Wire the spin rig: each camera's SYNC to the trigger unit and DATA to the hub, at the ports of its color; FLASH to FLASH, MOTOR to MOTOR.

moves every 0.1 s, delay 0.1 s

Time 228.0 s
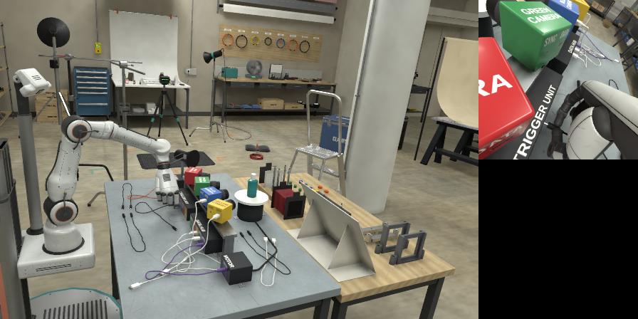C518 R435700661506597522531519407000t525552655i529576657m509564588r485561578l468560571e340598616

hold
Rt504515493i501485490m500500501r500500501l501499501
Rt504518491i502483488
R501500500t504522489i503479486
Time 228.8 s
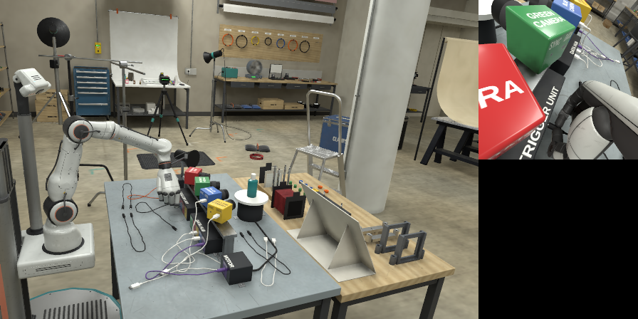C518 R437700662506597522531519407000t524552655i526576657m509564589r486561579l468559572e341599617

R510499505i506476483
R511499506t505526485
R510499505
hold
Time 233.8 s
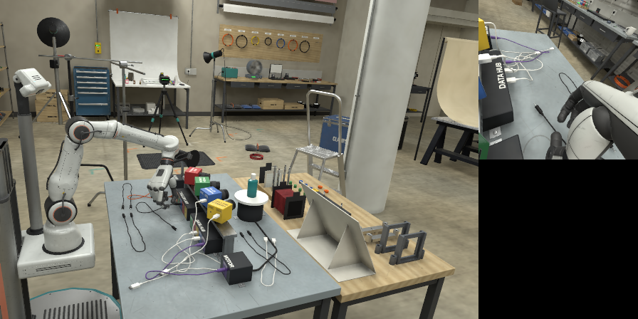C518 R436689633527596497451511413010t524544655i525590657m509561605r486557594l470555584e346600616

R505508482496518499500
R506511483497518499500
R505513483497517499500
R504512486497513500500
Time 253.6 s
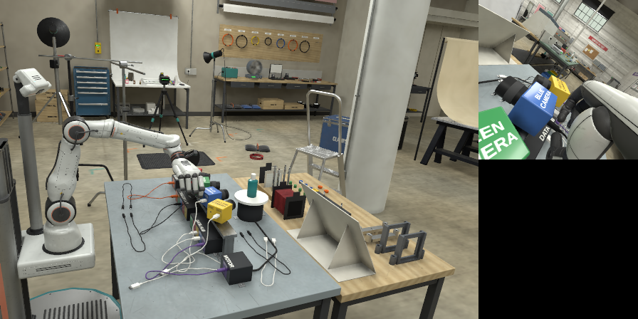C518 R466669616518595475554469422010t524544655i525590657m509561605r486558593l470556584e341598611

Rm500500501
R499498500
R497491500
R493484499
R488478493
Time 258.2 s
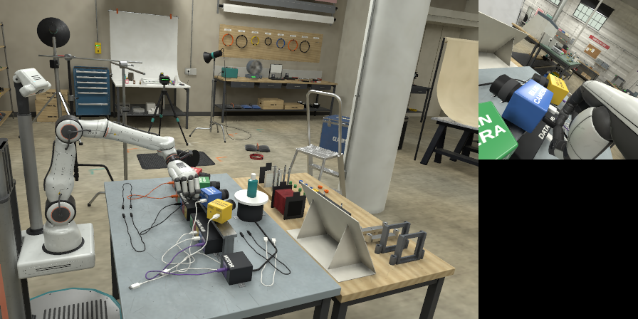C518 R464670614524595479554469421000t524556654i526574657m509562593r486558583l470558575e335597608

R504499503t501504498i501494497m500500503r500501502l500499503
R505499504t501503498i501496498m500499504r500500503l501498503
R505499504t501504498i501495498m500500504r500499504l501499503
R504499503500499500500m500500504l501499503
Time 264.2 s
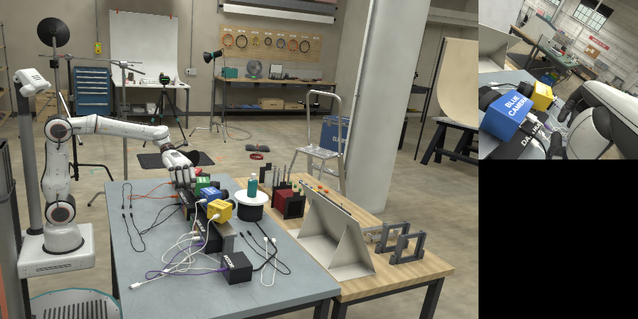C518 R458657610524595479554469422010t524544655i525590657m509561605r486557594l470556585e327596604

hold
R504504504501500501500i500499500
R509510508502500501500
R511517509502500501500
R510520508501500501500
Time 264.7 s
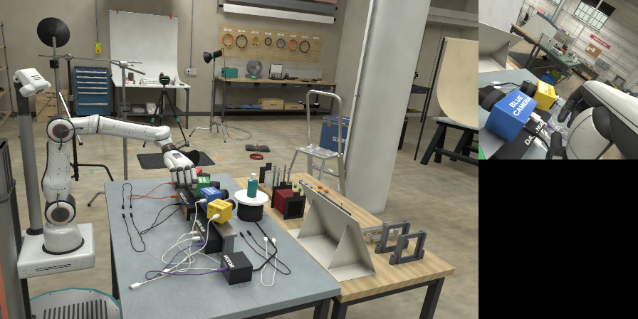C518 R461660612523596481555471421010t524544655i525590657m509561605r486557594l470556585e331596606

R506519505
R503515503
R502512502
R502511501
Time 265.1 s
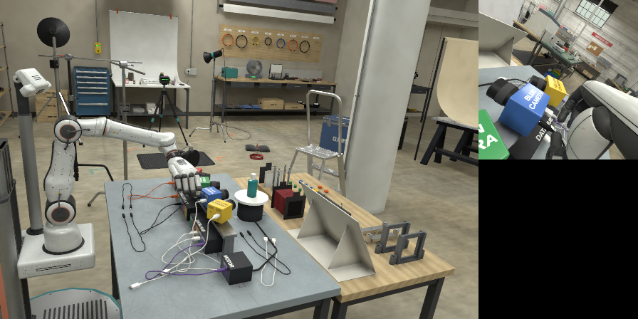C518 R464668614522596481555472421010t524544655i525590657m509561605r486557594l470556585e335597608

R501507500
hold
hold
Rt500502500i500496500
Rt500504500i501494500
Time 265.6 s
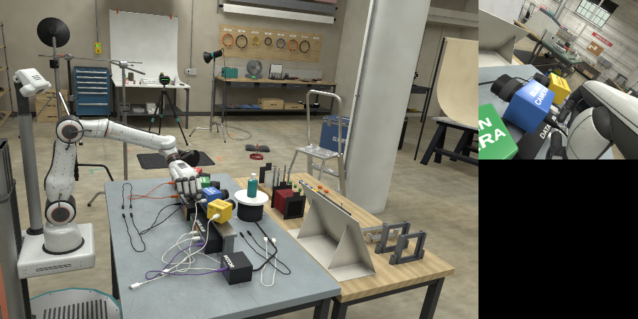C518 R464671615522596481555472421010t524544655i525589657m509561605r486557594l470556585e336597608

Rt500504500
Rt500504500i501494499
Ri501494499
Rt500503500i500494500
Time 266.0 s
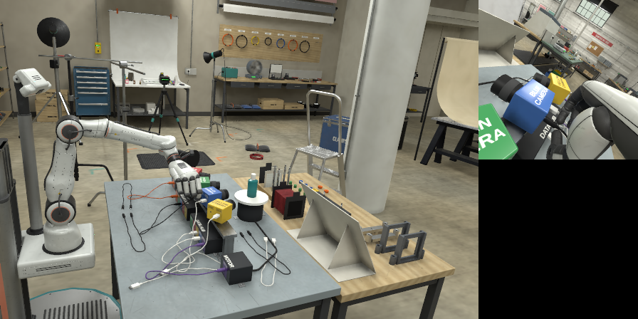C518 R464671614522596481555472421002t524549655i526583657m509561605r486557594l470556585e336597608

Rt500503500i500495500
Rt500504500i500495500
Rt500504500i501495500
Rt500504500i500499500
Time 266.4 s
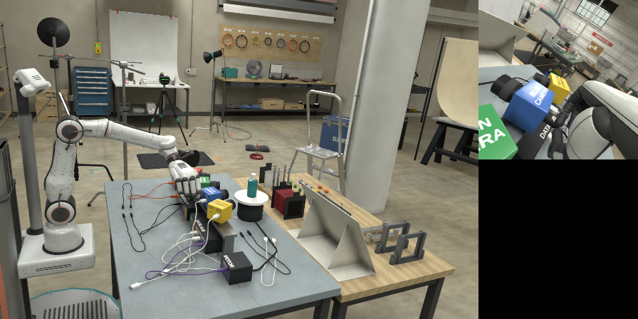C518 R464671614522596481555472421000t524552655i526577657m509561605r486557594l470556585e336597608

Rt501505498i501494497m500500499r500500499l500500499
Rt502515492i503484490m500500496r500500496l500500497
Rt503524486i505476484m500499495l501500496
Rt504526485i505475483m500500495r500500496l501501496
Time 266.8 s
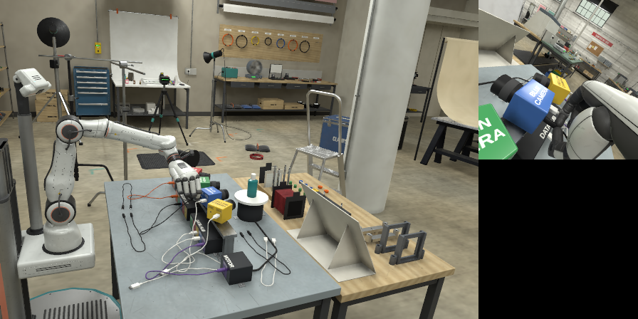C518 R464671614522596481555472421000t525555654i528576657m509562603r486557591l470556583e336597608

Ri504475483m500500495r500500496l501501496
Rt504522487i505477485m500500496r500500496
Rt503520489i504479487m500500496r500501496l500501497
Rt503517490i504482489m500500496r500501496l500501497
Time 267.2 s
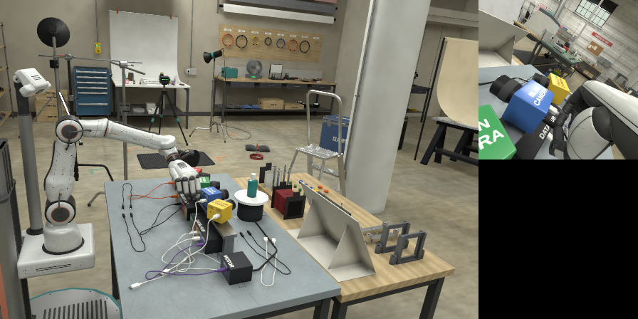C518 R464670614522596482555472421000t524556654i527574656m509561597r486557587l470557578e336597608

Rt503515492i503484491l500501497
Rt502512494i502487493m500502498r499502498
R499501500t502509496i502489495m500501500r499502500l501500500
Rt501507497i501492497m500501502r499501502l500500502
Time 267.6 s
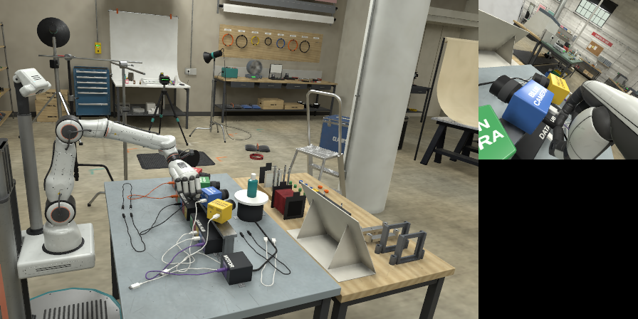C518 R464670614522596482555472421000t524556654i526574656m509562593r486559583l470558575e336597608

R498499499t501504498i501495498m500500504r500499503l500499503
R498497499t501503498m500500505r500499504l501499503
Rt501504498m500500504l501499503
Rm500500503r500500503
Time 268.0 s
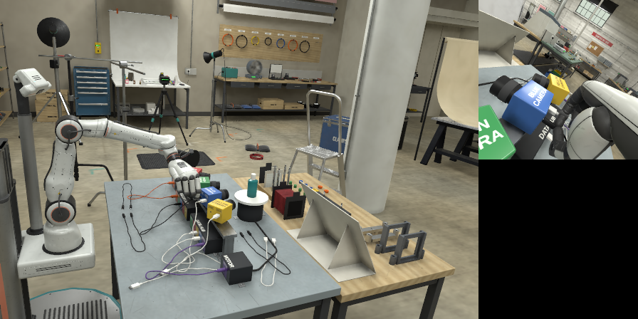C518 R464670614522596482555472421000t524555655i527574657m509562597r486558587l469557578e335597608

Rm500500502
Rl501500501
R500499500
R501498501r500500499
R503497502l500500499
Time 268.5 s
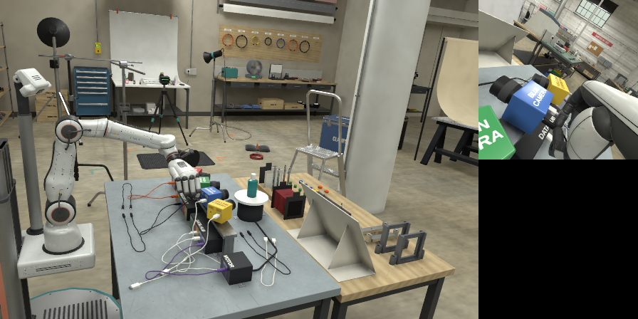C518 R464669614522596481555472421000t524555655i527574657m509562600r486558589l470556581e336597608

R504497503
R505497504
R506497506
R507498506t503505497i501493496m499500500
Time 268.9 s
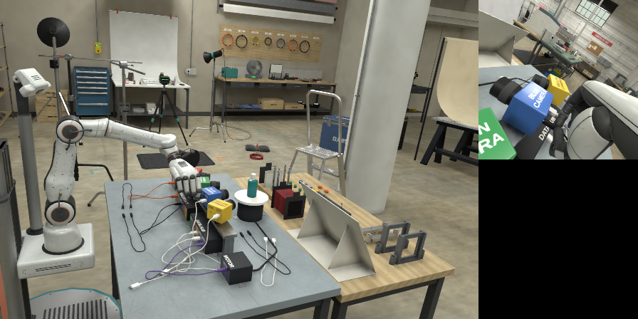C518 R465669615521596481554472421000t522555655i526575658m509562600r486558588l469556580e337597609

Rt504506497
Ri502492495m500500499
Rt506509496
Ri502491495
R504499505t506510495r500500499
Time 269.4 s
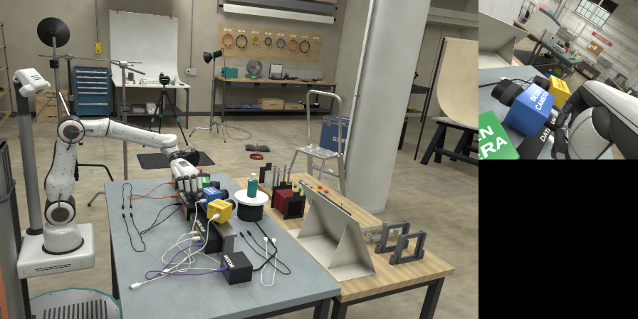C518 R466669615522596482554472421000t519554655i527575657m509562599r486558588l469556580e337597609

hold
R505499506t507511495i502489494m500500499l501500499
hold
R505499505500499500500t508512494i502488493r500500499
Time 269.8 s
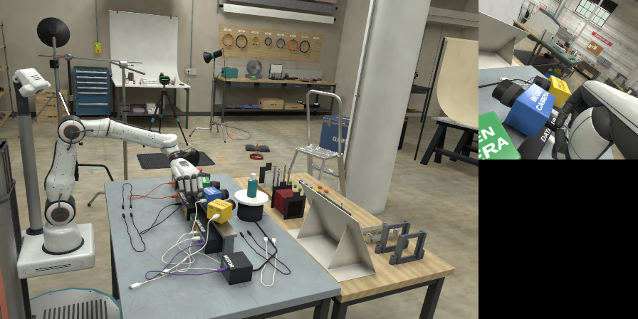C518 R466669616522596482554472421000t518554655i527575658m509562598r486558587l470556579e338597609

R503500504
Rt508514493i502487492m500500499l500501499
R502500503
R501500501t508515493i503486492m500500498r500501499
R499499500
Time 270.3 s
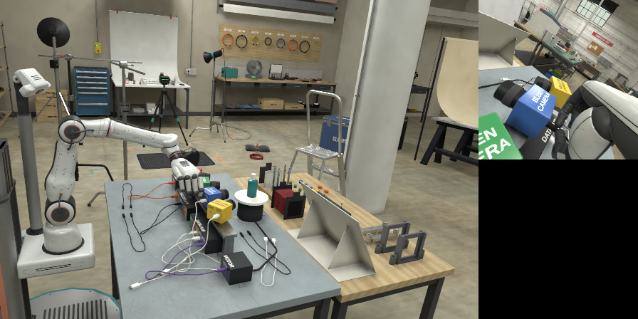C518 R466669616522596482555473421000t519554655i529575658m509562597r486558586l469557578e338597609

Rt507516492i500484491r500501498l501500499
R501499503
hold
Rt507517490i501482488m500500499l500500499
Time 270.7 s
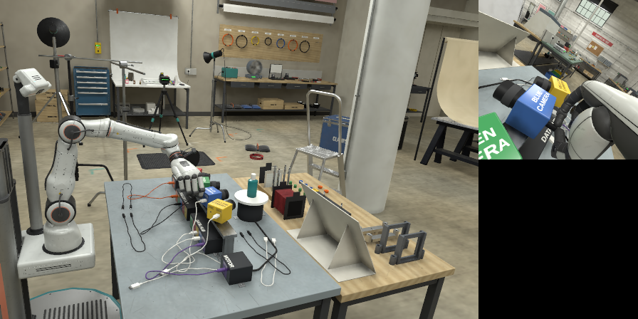C518 R466669616522596482555473421000t519554656i527575658m509562596r486559585l470557577e338597609

hold
Rt507511493i502490492m500500501r499499502l501500501
Rt506499497i500503497m499500507r499500504l500499502
Rt505491499i498513498m499500509r499500506l501497505
Rt505490500i498514500m500500508r500501505l501497505
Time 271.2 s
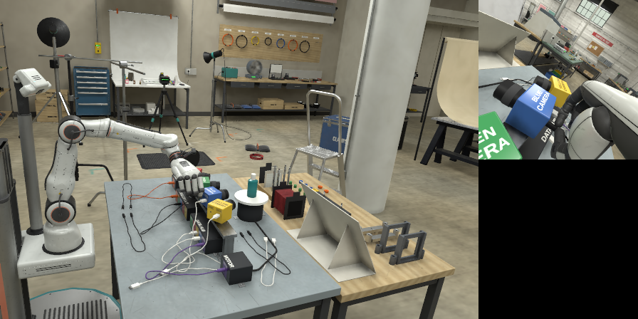C518 R466669616521596482555473421000t520552654i527579655m509562601r485559588l469556579e338597609

Rt505489502m500500503r500500503
Rt501496500i498504500m500500502r500500502l501500502
R499499499i499500500r500499502l500501502
Rt499502500
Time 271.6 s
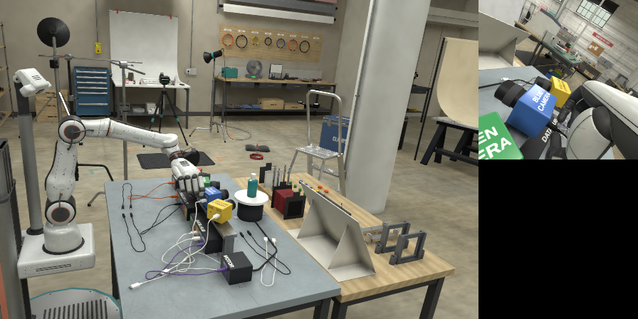C518 R466669616522596482555472421011t525543655i525590656m509562605r486559592l470554583e338597609

hold
R499498499t500501500r500499501
R496492499
R493485498
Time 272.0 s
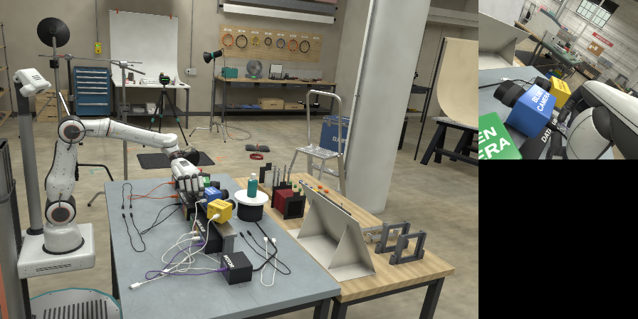C518 R466667616522596482555473421010t524545655i525589657m509562605r486557594l470555584e337597609

R488478493
R485475487
R485478486
R489485489
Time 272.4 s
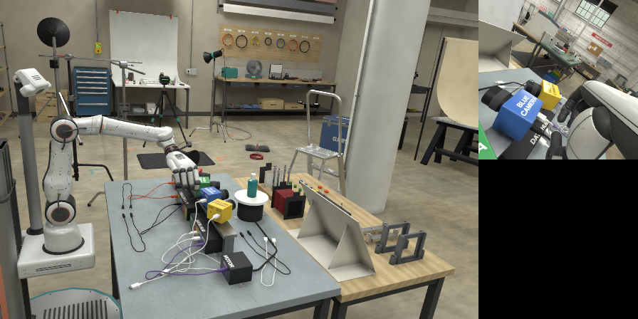C518 R460658612522596482555473421010t524545655i525589657m509562605r486557594l470555584e330596605

R494492493
hold
hold
hold
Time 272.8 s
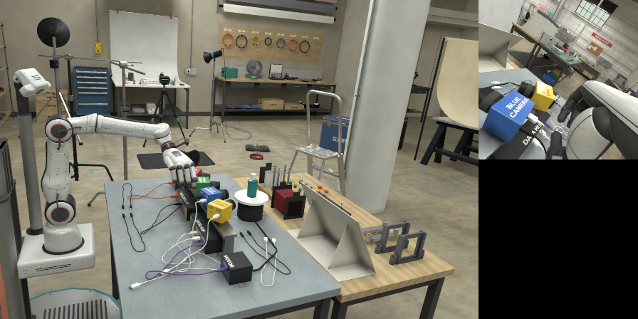C518 R459656610522596482555473421010t524545655i525589657m509562605r486557594l470555584e328596605

hold
R499497500
R499492500e500492500
R499486500e500485500
R500481499e500481500
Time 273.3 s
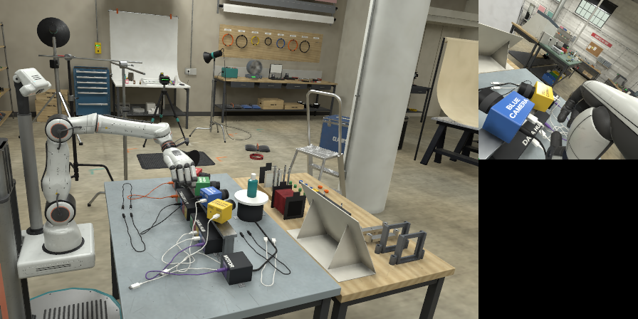C518 R458654610522596482555472421010t524545655i525589657m509562605r486557594l470555584e328593605

R500478499e500480500
R499473499e500479500
R499476500e500480500
R500478500e500480500
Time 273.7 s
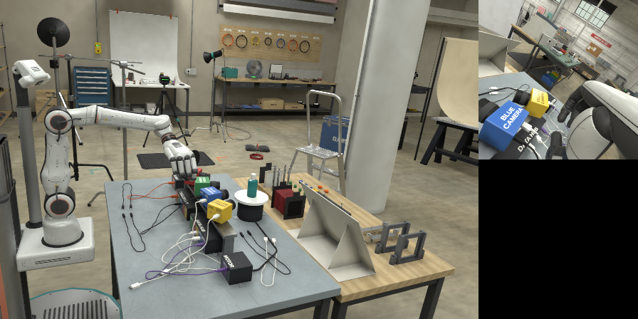C518 R458643610522596482555473421010t524545655i525589657m509562605r486557594l470555584e328584604

R500480500e500480500
R499481499e500480500
R499480499e500479500
R500478499e500479500
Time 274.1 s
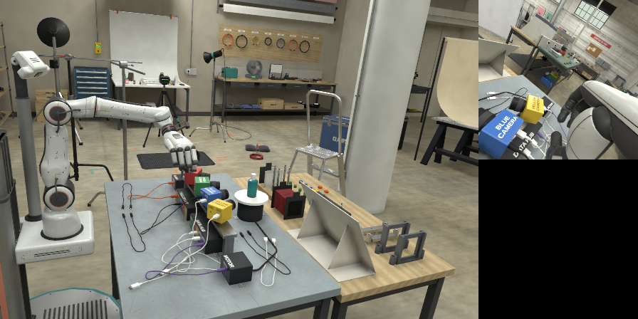C518 R458635610522596482555473421010t524545655i525589657m509562605r486557594l470555584e328575605

R500479500e500479500
R499480500e500479500
R499479500e500479500
R500478499e500479500
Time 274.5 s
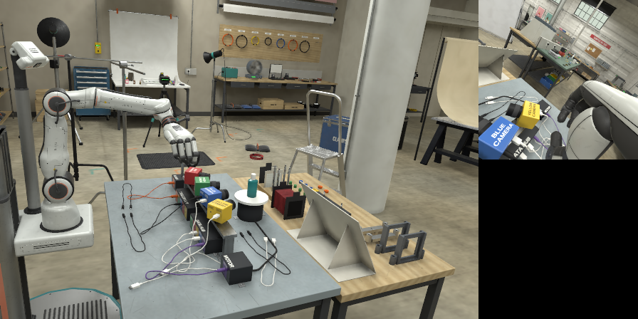C518 R458626610522596482555473421010t524545655i525589657m509562605r486557594l470555584e328566605

R500478499e500479500
R499479499e500479500
R499479499e500480500
R500480500e500480500
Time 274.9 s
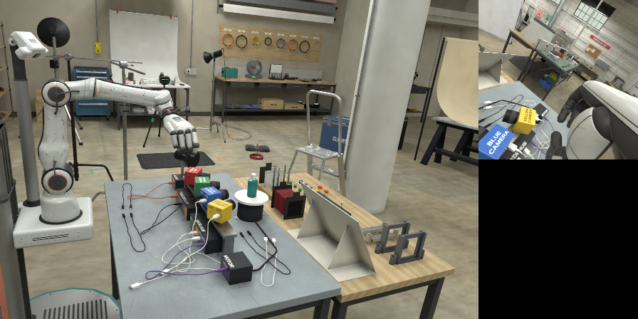C518 R458616610522596482555473421010t524545655i525589657m509562605r486557594l470555584e328557605

R500480500e500480500
R499481500e500480500
R499484499e500480500
R499489499e500484500
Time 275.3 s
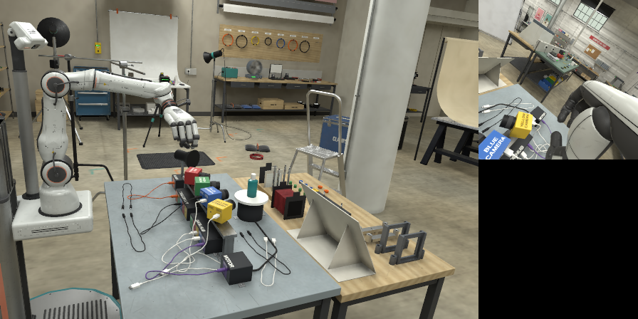C518 R458608611522596482555473421010t524545655i525589657m509562605r486557594l470555584e328548605

hold
hold
hold
hold
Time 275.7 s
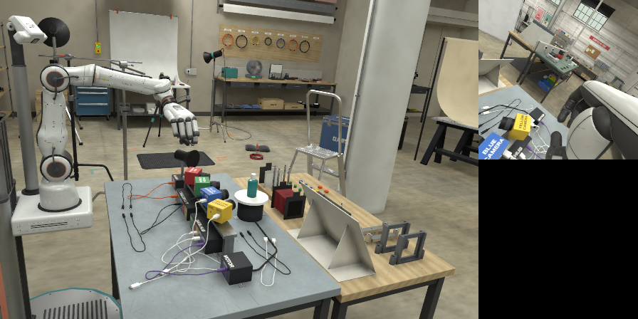C518 R458606610522596482555473421010t524545655i525589657m509562605r486557594l470555584e328546605

hold
hold
B502494500
B505482500
B509468500
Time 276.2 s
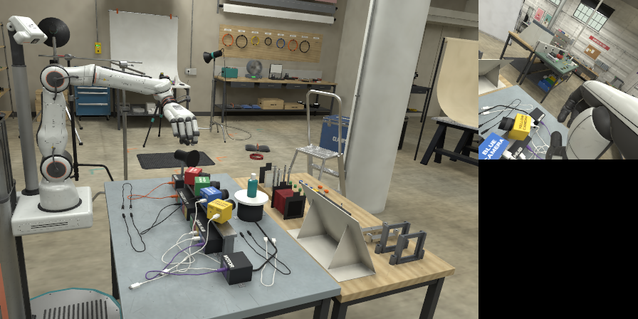C518 R459606610522596482555472421010t524544655i525589657m509562605r486557594l470555584e330546602

B512457500
B514448500
B515443500
B515443500
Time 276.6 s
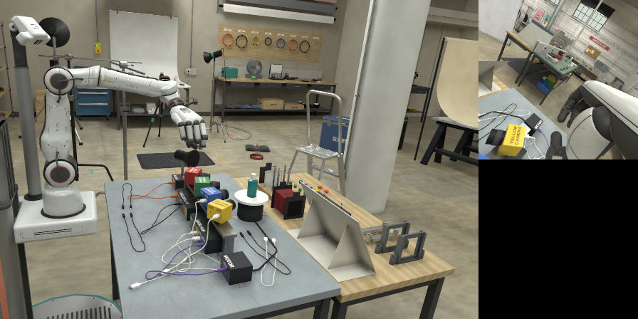C518 R472606593522596482555472421010t524544655i525589657m509562605r486557594l470555584e343546584

B514449500
B512458500
B509469500
B505482500
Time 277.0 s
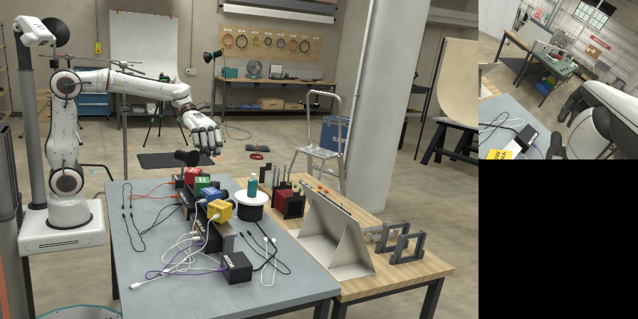C518 R486606575522596482555473421010t524544655i525589657m509562605r486557594l470555584e355546568

hold
hold
hold
hold
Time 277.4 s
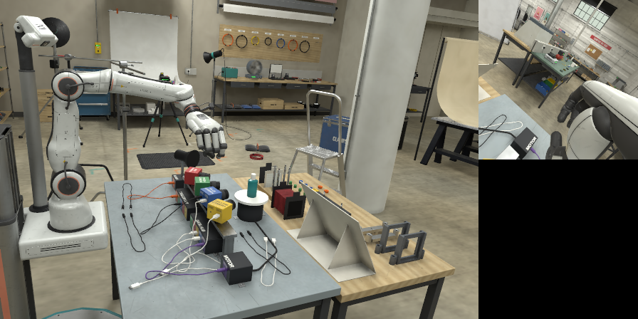C518 R487606573522596482555473421010t524544655i525589657m509562605r486557594l470555584e356546567

hold
R507503502501496501500t500497500i500502500
R516508506501492502500
R526513509502488503500
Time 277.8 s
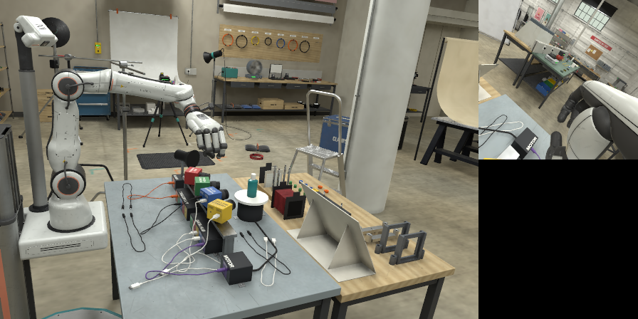C518 R489607574521596483559474423012t524543655i525590657m509562606r486557594l470555584e358546568

R532516511503485503500
R536517513503484503500
R537517513503483503500
R536517513502483503500
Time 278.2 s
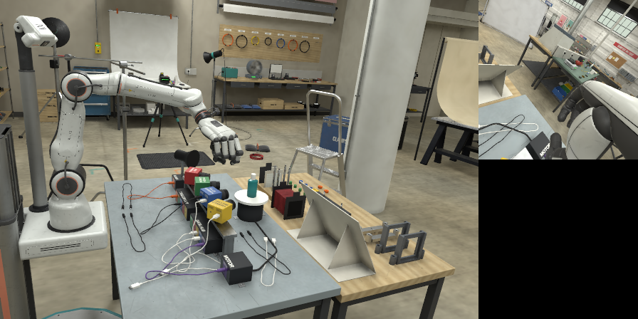C518 R504615579518598491575480437014t524542655i525591657m509562606r486557594l470555584e368548570

R536517513502483503500
R536517514502483503500
R536517513502483503500
R536517513502483503500
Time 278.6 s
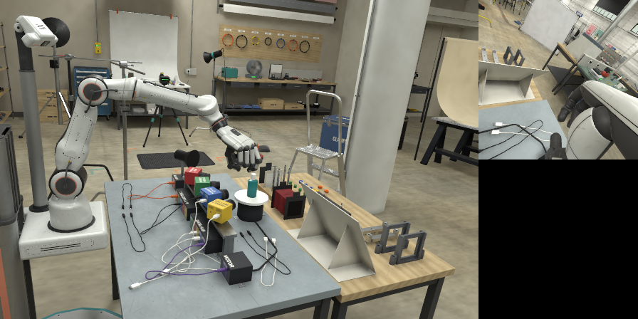C518 R519623585512599497590488458014t524542655i525591657m509562606r486557594l470555584e382552572

R537517513502483503500
R537517514501483503500
R537517514501483503500
R536518514500483503500
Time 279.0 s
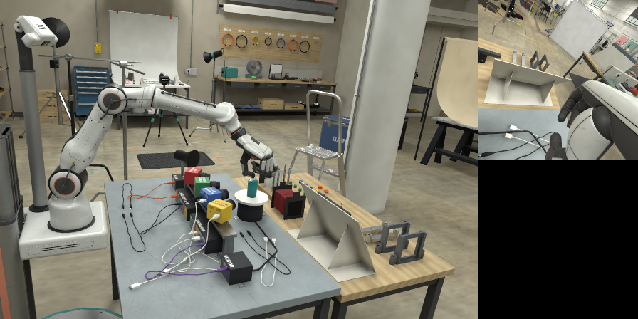C518 R536631591504600500598496483014t524542655i525591657m509562606r486557594l470555584e400561574

R534521513500484503500
R524530510501489501500
R513537505501494500500
R504539501
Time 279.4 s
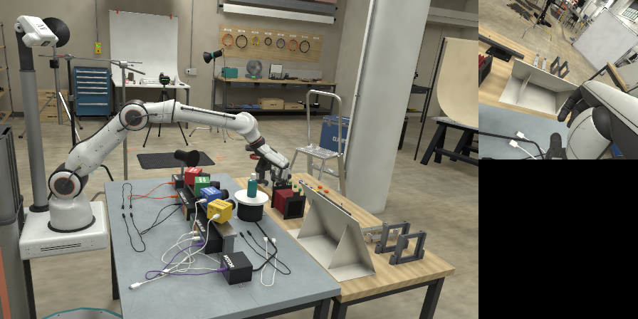C518 R548643596499600500600501503014t524542655i525591657m509562606r486557594l470555584e414572574

R501539500
R499539499501500498500
R499540499
R499540499
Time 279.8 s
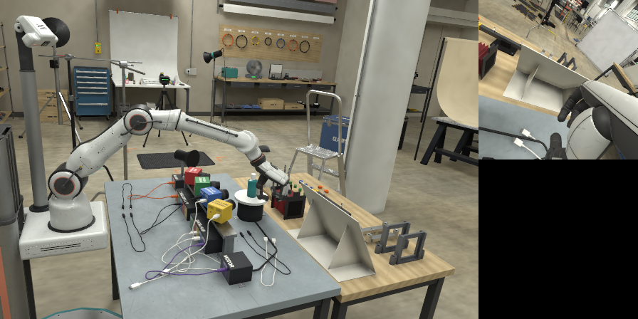C518 R549660596500600500600500504014t524542655i525591657m509562606r486557594l470555584e416575575

R499540500
R498539500
R498539500
R499539500
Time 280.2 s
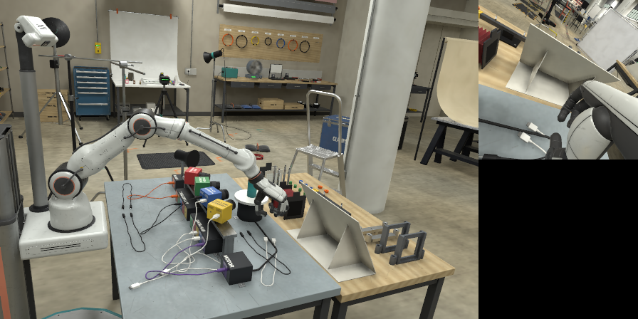C518 R549679596500600501600500504014t524542655i525591657m509562606r486557594l470555584e420580575

R499538500
R499532500
R499524499
R499513499
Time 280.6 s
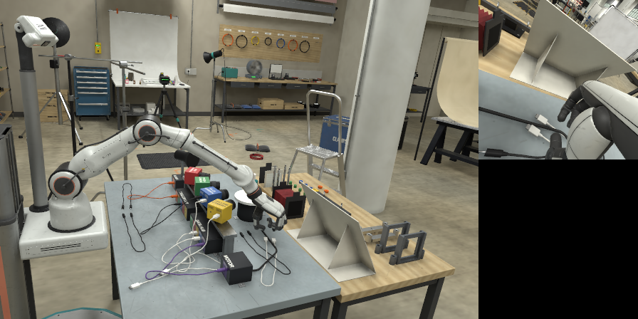C518 R549694596500600501600500504014t524542655i525591657m509562606r486557594l470555584e424585576

hold
hold
hold
hold
